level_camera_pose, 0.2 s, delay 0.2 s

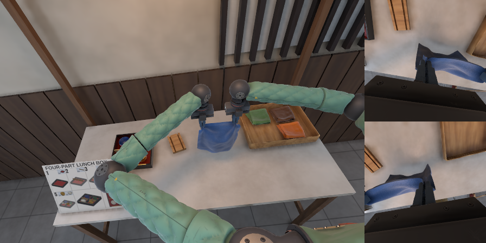R 196 786 689, 0 100 0, 100 0 6, 4. L 24 784 677, 0 100 0, 100 0 6, 4. Base. Camera 1878, -8 74 67, 99 10 0
R549696422500600500600500506004 L506696419500600500600500506004 B500500500

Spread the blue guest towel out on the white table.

R549696422500600500600500506000 L506696419500600500600500506000
